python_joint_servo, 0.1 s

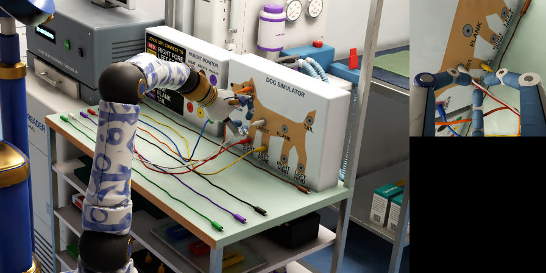R joints -43 11 -12 99 -51 39 -104, 601 195 141, 77 -13 -62, -60 14 -78, 22, tips 0 -19 132, 17 10 133, -16 10 133. Torso joints 369. Base. Camera -536 -1068 842, 57 72 -40, 80 -60 5
arm.servo_j([-0.758, 0.190, -0.207, 1.735, -0.889, 0.684, -1.810])
arm.gripper.move(0.022)
arm.move_thumb(0.000, -0.019, 0.132)
arm.move_index(0.017, 0.010, 0.133)
arm.move_middle(-0.016, 0.010, 0.133)
torso.move(0.369)
base.move(0.000, 0.000, 0.000)

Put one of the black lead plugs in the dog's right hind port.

arm.servo_j([-0.786, 0.171, -0.207, 1.735, -0.866, 0.828, -1.716])
arm.move_index(0.016, 0.010, 0.133)
arm.move_middle(-0.016, 0.010, 0.132)
